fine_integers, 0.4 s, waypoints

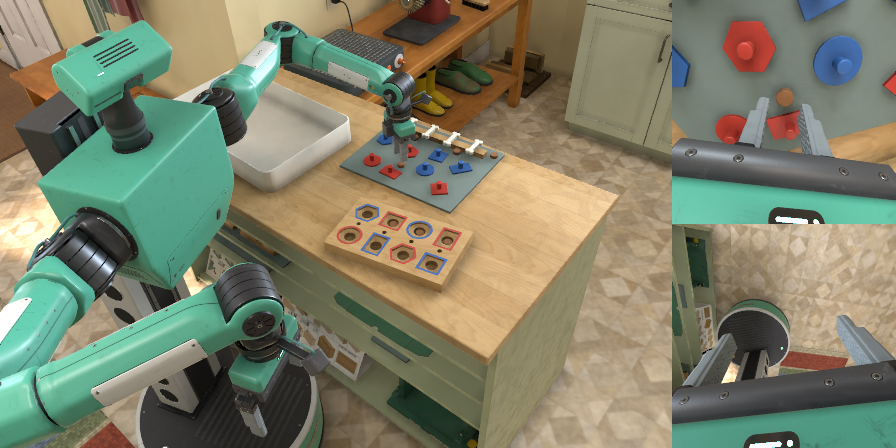R 523 -334 1133, 0 0 -100, 0 -100 0, 110. L 396 593 876, 1 0 -100, 69 -73 0, 33. Base. Camera 850 -692 1882, -35 65 -68, 92 39 -10
52337,-33446,113331,31396,-7,-22,11000,39607,59265,87553,29201,11576,121,3273,0,0,0

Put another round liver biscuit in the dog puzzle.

52322,-33436,113346,31402,-6,-13,11000,39713,59301,84569,29202,11579,122,3273,19,19,-3
